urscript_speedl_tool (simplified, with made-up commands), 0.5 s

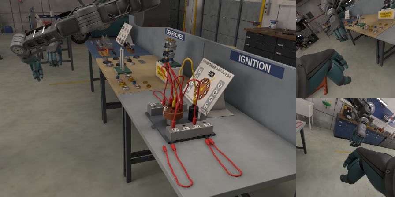R -526 408 1466, 16 99 -3, -21 0 -98, 26, tips 15 26 124, 21 67 125, 4 67 125, -12 67 122. L -557 422 1249, 12 99 2, 22 -1 -98, 28, tips 15 -25 124, 21 -68 125, 4 -69 125, -12 -68 122. Base. Camera 1500, 1 39 92, 100 -2 0

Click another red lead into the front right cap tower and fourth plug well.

right: speedl(in_tool([0.001, -0.001, 0.000, 0.00, 0.00, 0.00]), a=5)
right: rq_move(186)
right: set_thumb([0.000, 0.000, 0.000])
right: set_index([0.000, 0.000, 0.000])
right: set_middle([0.000, 0.000, 0.000])
right: set_ring([0.000, 0.000, 0.000])
left: speedl(in_tool([0.000, 0.000, 0.000, 0.00, 0.00, 0.00]), a=5)
left: rq_move(179)
left: set_thumb([0.000, 0.000, 0.000])
left: set_index([0.000, 0.000, 0.000])
left: set_middle([0.000, 0.000, 0.000])
left: set_ring([0.000, 0.000, 0.000])
set_base([-0.008, -0.001, 0.345])
